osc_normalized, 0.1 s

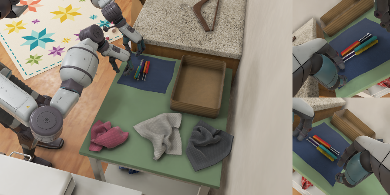R 637 125 79, 0 0 -100, 99 14 0, 20, tips 21 38 153, 30 78 155, 6 78 155. L 647 312 42, -1 0 -100, -100 6 1, 20, tips 22 -38 153, 30 -78 155, 6 -78 155. Camera 1004 -855 1079, -16 63 -76, 97 23 -1

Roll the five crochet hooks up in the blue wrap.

[-0.002, 0.025, -0.065, 0.000, 0.000, 0.000, 0.67, 0.000, 0.000, 0.000, 0.000, 0.000, 0.000, 0.000, 0.000, 0.000, -0.002, 0.000, -0.007, 0.000, 0.000, 0.000, 0.66, 0.000, 0.000, 0.000, 0.000, 0.000, 0.000, 0.000, 0.000, 0.000]
